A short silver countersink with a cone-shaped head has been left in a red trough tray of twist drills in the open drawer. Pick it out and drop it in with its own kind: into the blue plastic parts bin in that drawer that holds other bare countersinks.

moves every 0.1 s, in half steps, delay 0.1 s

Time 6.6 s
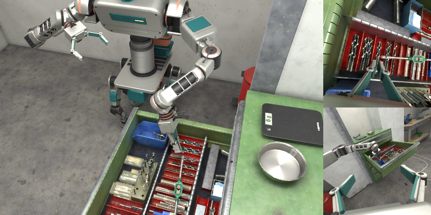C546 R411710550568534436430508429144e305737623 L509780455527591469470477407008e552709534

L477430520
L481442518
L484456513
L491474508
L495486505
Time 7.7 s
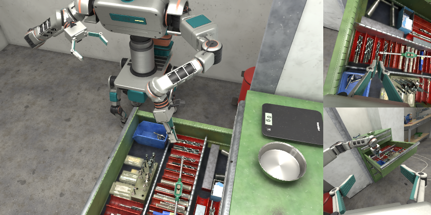C546 R411710550568534436430508429144e305737623 L505768459527591469470478407008e552703534

L462496527507502507500
L445494542512502510500
L423490558517502515500
L407488569520502519500
L398494577524502522500
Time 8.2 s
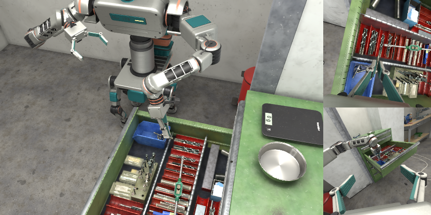C546 R411710550568534436430508429144e305737623 L493767467519595476471482406008e549702533

L400506575524504522500
L416528562522504519500
L437552544515502514500
L464576525
L483588507
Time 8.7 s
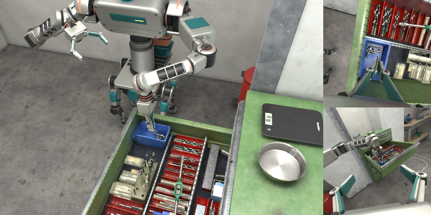C546 R411710550568534436430508429144e305737623 L478773479508599488471491405008e544708531

L498586498
L503574493
L503556493
L501538496
L502522498
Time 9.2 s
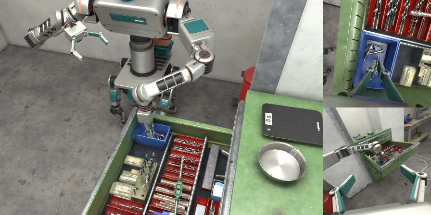C546 R411710550568534436430508430144e305737623 L477787478507599489471491405008e543715532

L502514500500500500516
hold
hold
hold
hold
